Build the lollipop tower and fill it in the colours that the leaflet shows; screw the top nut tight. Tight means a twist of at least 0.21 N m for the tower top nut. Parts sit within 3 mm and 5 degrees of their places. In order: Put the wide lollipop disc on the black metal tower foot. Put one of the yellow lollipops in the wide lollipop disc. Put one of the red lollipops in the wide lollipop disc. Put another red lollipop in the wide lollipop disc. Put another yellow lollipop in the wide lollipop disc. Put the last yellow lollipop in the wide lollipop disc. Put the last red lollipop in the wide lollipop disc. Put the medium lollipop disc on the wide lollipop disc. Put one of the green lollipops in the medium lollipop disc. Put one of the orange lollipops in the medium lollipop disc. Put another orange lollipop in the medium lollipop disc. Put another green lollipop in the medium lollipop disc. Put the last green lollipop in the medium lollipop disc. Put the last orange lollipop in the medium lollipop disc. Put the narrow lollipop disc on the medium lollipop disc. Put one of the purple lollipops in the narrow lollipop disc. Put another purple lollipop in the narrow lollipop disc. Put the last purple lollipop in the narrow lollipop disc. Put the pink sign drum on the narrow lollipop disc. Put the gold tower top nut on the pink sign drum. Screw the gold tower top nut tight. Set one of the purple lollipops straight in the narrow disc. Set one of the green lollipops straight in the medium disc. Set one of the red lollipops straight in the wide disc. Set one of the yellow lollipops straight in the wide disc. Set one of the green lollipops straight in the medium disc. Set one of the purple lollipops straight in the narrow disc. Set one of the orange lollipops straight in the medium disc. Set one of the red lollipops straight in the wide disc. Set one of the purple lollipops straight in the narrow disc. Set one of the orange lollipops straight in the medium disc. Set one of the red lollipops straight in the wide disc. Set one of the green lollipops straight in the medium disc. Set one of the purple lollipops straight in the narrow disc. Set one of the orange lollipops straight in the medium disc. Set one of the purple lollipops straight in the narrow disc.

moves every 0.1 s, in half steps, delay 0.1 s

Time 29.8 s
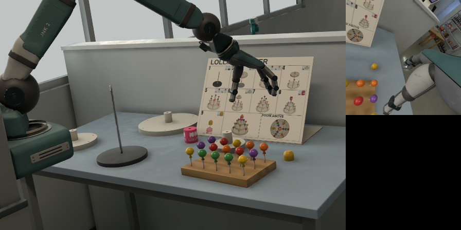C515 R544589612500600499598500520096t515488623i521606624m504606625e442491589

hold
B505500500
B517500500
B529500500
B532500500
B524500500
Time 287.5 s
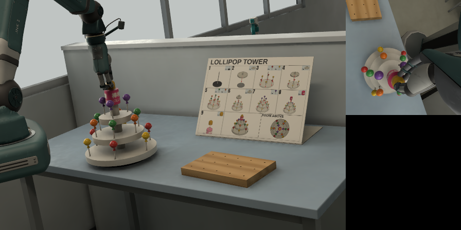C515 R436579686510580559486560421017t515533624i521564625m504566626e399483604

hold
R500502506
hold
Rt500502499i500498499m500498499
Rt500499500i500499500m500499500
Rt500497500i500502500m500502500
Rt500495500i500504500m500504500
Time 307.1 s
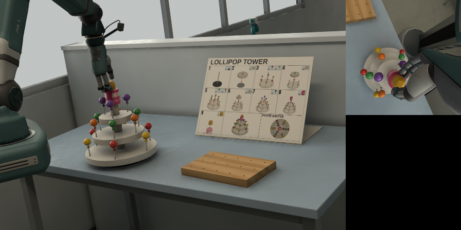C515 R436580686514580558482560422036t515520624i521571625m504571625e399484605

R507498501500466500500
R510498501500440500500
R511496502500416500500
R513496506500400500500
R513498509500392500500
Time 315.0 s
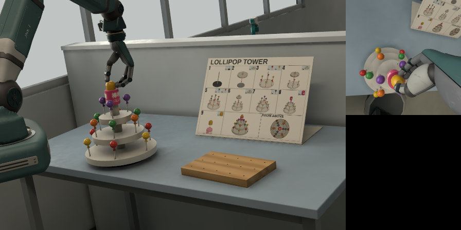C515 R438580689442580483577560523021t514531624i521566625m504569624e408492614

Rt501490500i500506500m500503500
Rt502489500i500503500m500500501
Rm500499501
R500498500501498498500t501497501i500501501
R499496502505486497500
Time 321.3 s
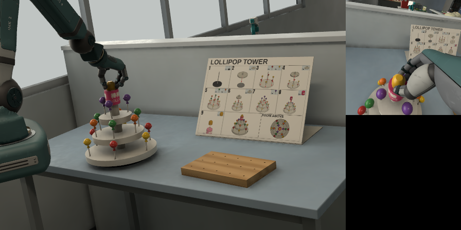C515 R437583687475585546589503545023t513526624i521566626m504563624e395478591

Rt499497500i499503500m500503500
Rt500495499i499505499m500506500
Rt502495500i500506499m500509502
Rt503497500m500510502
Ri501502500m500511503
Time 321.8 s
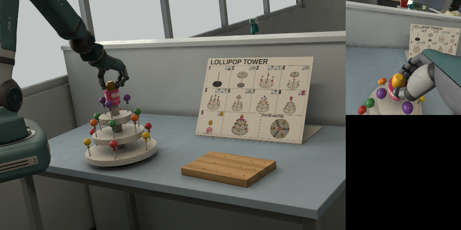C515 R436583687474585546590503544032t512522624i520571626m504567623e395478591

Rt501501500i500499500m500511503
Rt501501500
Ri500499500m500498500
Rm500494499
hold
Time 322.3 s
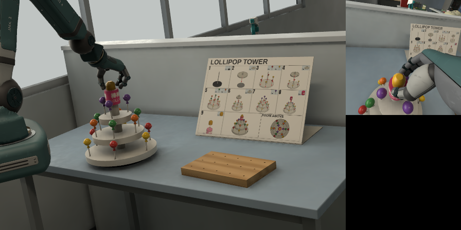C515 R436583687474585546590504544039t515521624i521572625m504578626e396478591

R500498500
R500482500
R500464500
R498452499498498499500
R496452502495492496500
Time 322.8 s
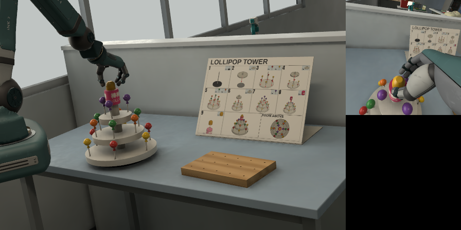C515 R436579687474585546590504544036t515521624i521572625m504572625e394477589

R489470509489482488500
R485492514483470480500
R480504517480460475500
R476508519477454472500
R473510519477452472500
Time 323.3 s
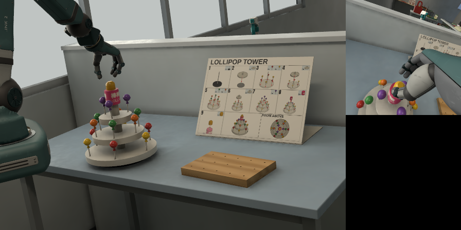C515 R434574689478593530579498562036t515521624i521572625m504572625e393477587

R473512519478452473500
R473510516480452475500
R474512515481456476500
R480518511486466483500
R488528508492480491500
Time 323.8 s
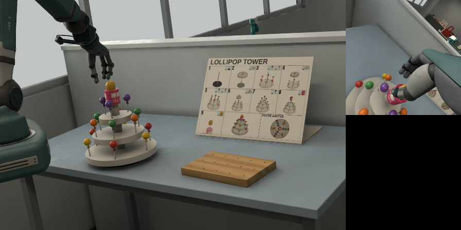C515 R428577692495600504544499590036t515521624i521572625m504572625e393478593

R495540503497492495500
R496548499
R497550500500500500500
R500550500
R500544500
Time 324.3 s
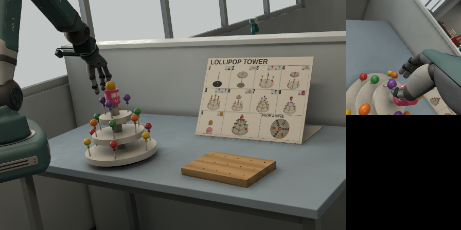C515 R426588693500600499535501594036t515521624i521572625m504572625e395481600

R500534500
R498520499
hold
hold
hold
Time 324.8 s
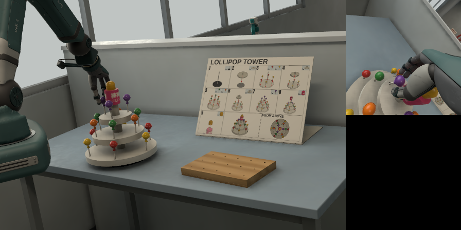C515 R426595693500600500535501594036t515521624i521572625m504572625e397483604

Rt500504500i500495500m500496500
hold
R500498503i500495500m500496500
R500496506t500503500i500495500m500496500
R498498509500498500500t500503500m500496500
R497500510t500503500
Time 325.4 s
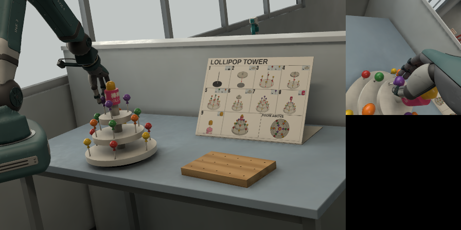C515 R426595694500600500535500594027t515525624i521567625m504568625e397483604

R499500507t500499500m500501500
R499502504t500501500i500498500m499500500
Rt500502500i500501500m500499500
R500502500t500502500i500499500m500499500
Rt500502500m500499500
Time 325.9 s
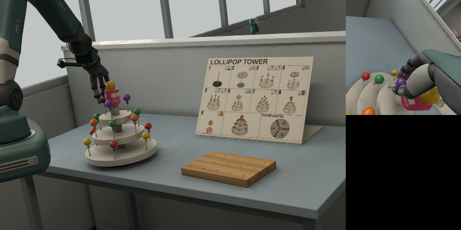C515 R426595695500600499534501594022t515527624i521563625m504565625e397484605

hold
R500500500t500502500i500498500
Rm500499500
hold
R499500502i500499500
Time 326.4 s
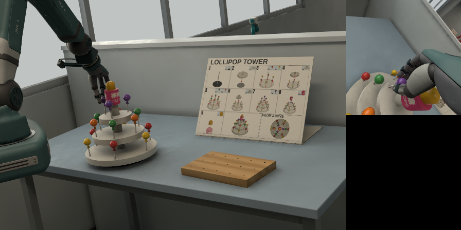C515 R426595695500600500534500594019t516529624i521562625m504565625e397484606

R497500503m500498500
R496500505500498500500
R495500503
R496502502
R499502502
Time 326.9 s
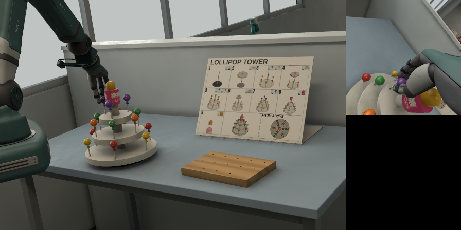C515 R425595696500600499534501594018t516529624i521561625m504564626e397484606

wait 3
Rt499500500m500499500
Rt500501500m500499500
Rt500498500i500502500m500502500
Rt500495500i500505500m500505500
Rt500492500i500510500m500508500
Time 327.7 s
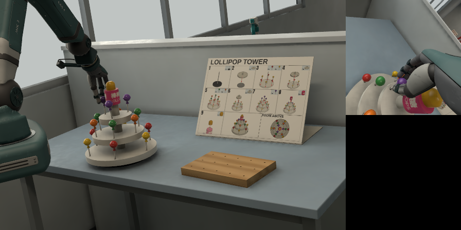C515 R425595696500600500534500594020t516528624i521562625m504565626e397484606

Rt500495500m500506500
Rm500503500
hold
R500490500
R500474500
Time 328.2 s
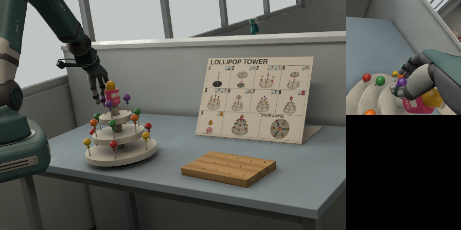C515 R425595696500600499534501594034t515522624i521571625m504572626e397484606

R498456499
R497442500
R492452503500498500500
R479484506500494500500
R471520509500494500500
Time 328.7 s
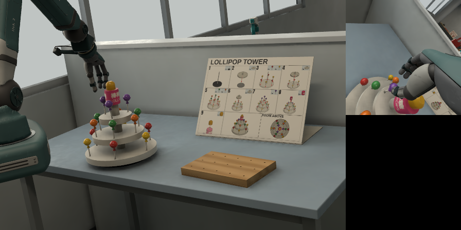C515 R423584697500600500533500595034t515522624i521571626m504572626e395481600

R471554509500494500500
R481572507
R489574504500498500500
R494566500
R498556499
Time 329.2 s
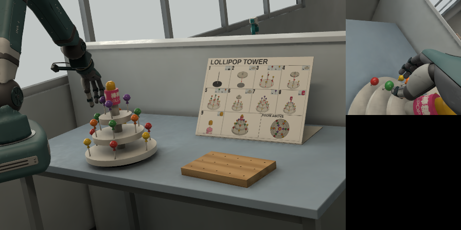C515 R418600699500600499529501596034t515522624i521571626m504572626e395485608

R500548500
R500540500
R500528500
hold
hold
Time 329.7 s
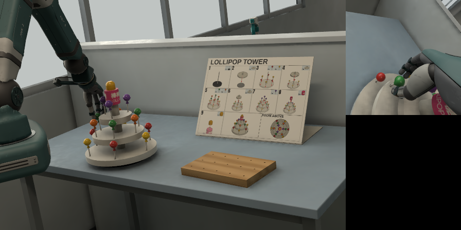C515 R418610699500600500529501596034t515522624i521571626m504572626e398490616

hold
Rt500506500i500495500m500494500
hold
R503498500i500494500m500494500
R504496501t500503499i500498499m500498499
R506498502t500503499i500498499m500499499
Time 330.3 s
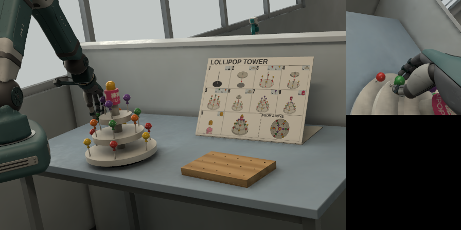C515 R419610699500600500529500596024t516528624i521566626m504566626e398490616

R506500502t500501500i500498500m500499500
R506500502500502500500t500501500
Rm500499500
R502502501t500502500m500498500
R500504500i500498499
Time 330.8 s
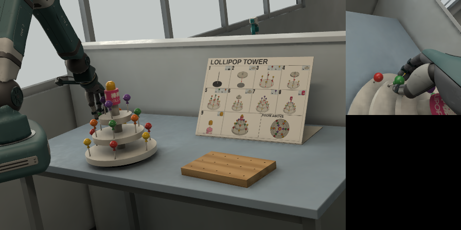C515 R420610699500600500530500595021t515528624i521565626m504564625e398490616

hold
hold
hold
Rt500501500i500499500
Rt500500499i500500501
Rt500498500i500502500m500502500
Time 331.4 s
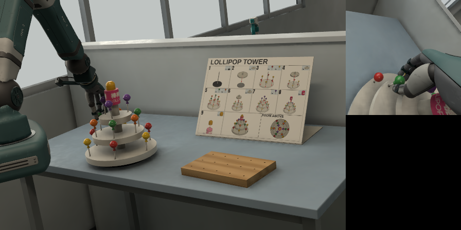C515 R420610699500600500530500596020t515528625i521565625m504563625e398490616

Rt500496500i500504500m500505500
Rt500494500i500506499m500508500
Ri500505500
Rt500497500
hold
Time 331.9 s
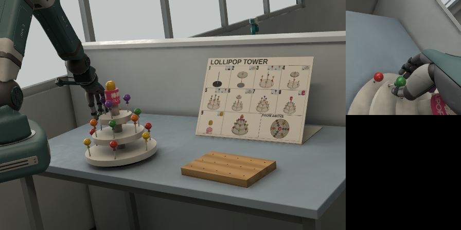C515 R420610699500600500530500596033t515523624i521570625m504570625e398491616

R500492500
R500478500
R500460500t500501500
R497446500
R492450503500498500500
